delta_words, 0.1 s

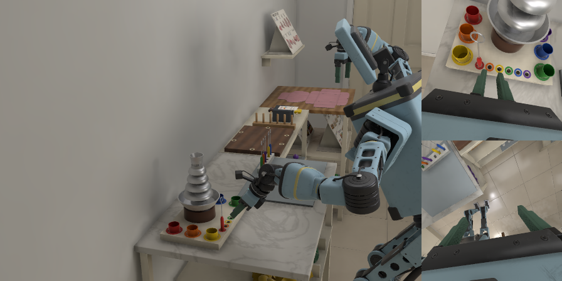R 592 480 2138, 0 100 -1, 58 1 81, 110. L 57 790 1458, -58 77 25, 39 0 92, 23. Base. Camera 1676, -1 34 94, 100 4 0

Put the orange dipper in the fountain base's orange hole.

R right 0 L right 19 up 3 away 49 tipaway 0 B500500500
